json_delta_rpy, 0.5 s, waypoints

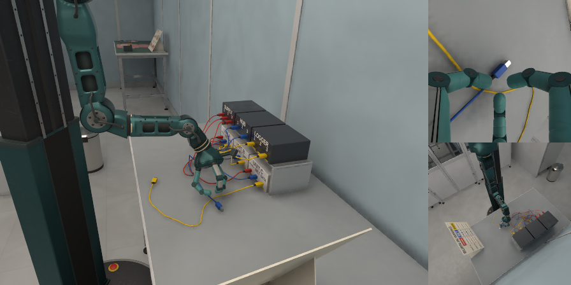R 432 76 38, 37 -48 -80, -44 -84 31, 25, tips 0 -21 136, 18 10 136, -18 11 137. Base. Camera 590 -701 596, -19 88 -42, 97 23 3

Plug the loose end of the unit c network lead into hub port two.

{"arm": {"position": {"x": 15.4, "y": -15.7, "z": -10.3}, "rotation": {"roll": 0.0, "pitch": 0.1, "yaw": 0.7}, "grip": 0.24, "thumb": {"thumb_x": 0.0, "thumb_y": -5.1, "thumb_z": 0.0}, "index": {"index_x": 5.0, "index_y": 3.0, "index_z": 0.0}, "middle": {"middle_x": -4.0, "middle_y": 3.0, "middle_z": 0.0}}}
